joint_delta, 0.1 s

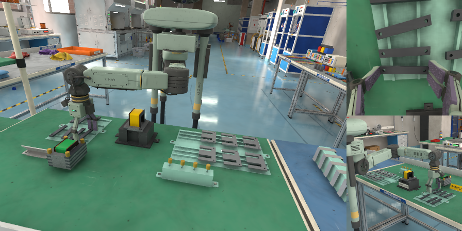R joints -17 96 89 100 84 89 11, 658 -285 21, 0 0 -100, -100 7 0, 95. Torso joints 612. Base. Camera 1325 186 466, -90 -14 -42, -18 98 6

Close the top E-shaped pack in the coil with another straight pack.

R489519478507478517501490 B500500500
